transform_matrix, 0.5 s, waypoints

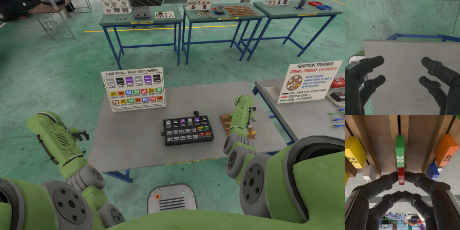R 515 -612 48, 1 -57 -82, 100 0 0, 3, tips 19 -10 146, 18 8 146, -18 4 146, -18 -6 145. L 416 462 130, 0 0 -100, 100 1 0, 60, tips 19 38 147, 18 -38 147, -18 -37 147, -18 38 146. Base. Head -7 56. Camera 104 -9 810, 55 -7 -83, -12 -99 0
right matrix: 0.000 1.000 0.006 0.515 0.822 0.004 -0.570 -0.612 -0.570 0.005 -0.822 0.048; gripper: 0.003; thumb: 0.019 -0.010 0.146; index: 0.018 0.008 0.146; middle: -0.018 0.004 0.146; ring: -0.018 -0.006 0.145
left matrix: -0.005 1.000 0.000 0.416 1.000 0.005 0.002 0.462 0.002 0.000 -1.000 0.130; gripper: 0.060; thumb: 0.019 0.038 0.147; index: 0.018 -0.038 0.147; middle: -0.018 -0.037 0.147; ring: -0.018 0.038 0.146
base: 0.000 0.000 0.000
head: -0.121 0.976

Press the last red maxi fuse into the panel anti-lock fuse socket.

right matrix: 0.000 1.000 0.006 0.513 0.821 0.004 -0.571 -0.590 -0.571 0.005 -0.821 0.106; gripper: 0.000; thumb: 0.019 0.014 0.132; index: 0.018 -0.025 0.124; middle: -0.018 -0.028 0.123; ring: -0.018 0.026 0.124
left matrix: -0.005 1.000 0.001 0.416 1.000 0.005 0.001 0.462 0.001 0.001 -1.000 0.130; index: 0.018 -0.038 0.146; ring: -0.018 0.038 0.147
